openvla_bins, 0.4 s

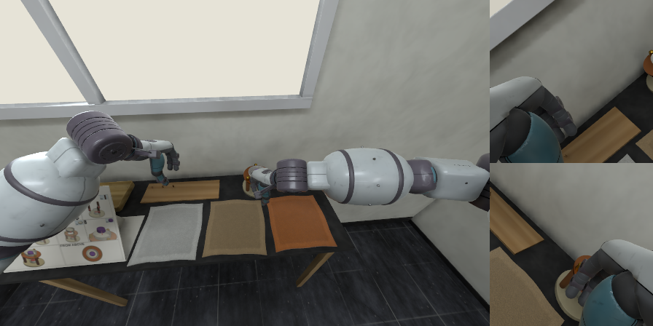R 62 130 665, -1 73 68, -37 -64 68, 50, tips 21 23 153, 30 93 155, 6 93 154. L -264 36 570, 0 74 67, -8 67 -74, 50, tips 22 -23 153, 30 -93 155, 6 -94 154. Base. Head -5 42. Camera 692, 0 -74 -67

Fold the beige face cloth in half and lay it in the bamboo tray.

125 150 128 128 138 137 107 128 128 128 128 128 128 128 128 128 160 166 149 128 132 132 107 128 128 128 128 128 128 128 128 128 128 128 128 128 128
